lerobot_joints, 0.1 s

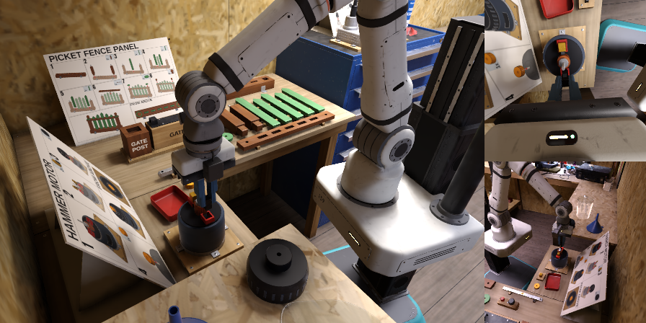R joints -5 15 110 0 55 81, 524 40 160, 0 0 -100, -97 -24 0, 13. Torso joints 381. Camera 636 533 614, -29 -76 -58, -94 34 2
{"j1.pos": -5.0, "j2.pos": 15.4, "j3.pos": 109.9, "j4.pos": -0.1, "j5.pos": 54.9, "j6.pos": 81.1, "grip.pos": 12, "t1.pos": 380.7}

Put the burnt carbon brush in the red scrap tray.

{"j1.pos": -5.0, "j2.pos": 14.7, "j3.pos": 109.5, "j4.pos": 0.0, "j5.pos": 55.8, "j6.pos": 79.6, "grip.pos": 0, "t1.pos": 380.8}
